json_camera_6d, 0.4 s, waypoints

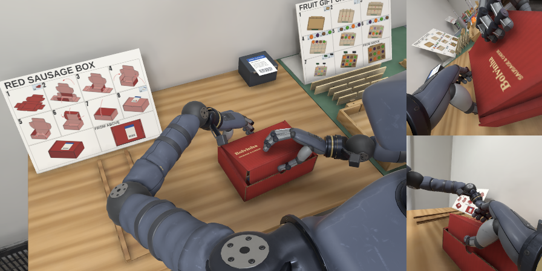R 197 59 901, -77 54 33, -59 -80 -9, 52, tips 16 12 124, 21 79 125, 4 80 125, -12 80 121, -27 81 110. L 111 17 1036, 19 60 78, -85 50 -17, 73, tips 14 -3 125, 21 -90 125, 4 -91 125, -12 -91 122, -27 -92 108. Base. Camera 832, -4 -67 -74
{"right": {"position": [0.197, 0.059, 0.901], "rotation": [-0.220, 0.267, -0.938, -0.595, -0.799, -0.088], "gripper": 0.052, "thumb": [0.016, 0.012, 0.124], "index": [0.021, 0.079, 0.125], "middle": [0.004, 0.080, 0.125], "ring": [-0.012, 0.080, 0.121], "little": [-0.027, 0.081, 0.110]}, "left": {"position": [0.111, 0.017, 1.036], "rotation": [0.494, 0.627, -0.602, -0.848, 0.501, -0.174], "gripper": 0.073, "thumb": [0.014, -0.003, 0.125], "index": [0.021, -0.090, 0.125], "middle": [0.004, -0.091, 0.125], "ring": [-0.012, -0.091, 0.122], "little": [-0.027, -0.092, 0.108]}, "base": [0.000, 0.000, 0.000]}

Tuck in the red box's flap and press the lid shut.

{"right": {"position": [0.198, 0.062, 0.904], "rotation": [-0.205, 0.284, -0.937, -0.578, -0.808, -0.118], "gripper": 0.037, "thumb": [0.011, 0.019, 0.124], "index": [0.021, 0.079, 0.125], "middle": [0.004, 0.079, 0.125], "ring": [-0.012, 0.079, 0.122], "little": [-0.027, 0.081, 0.110]}, "left": {"position": [0.111, 0.016, 1.036], "rotation": [0.506, 0.622, -0.597, -0.841, 0.509, -0.183], "gripper": 0.073, "thumb": [0.018, -0.003, 0.125], "index": [0.021, -0.090, 0.125], "middle": [0.004, -0.091, 0.125], "ring": [-0.012, -0.091, 0.122], "little": [-0.027, -0.093, 0.108]}, "base": [0.000, 0.000, 0.000]}
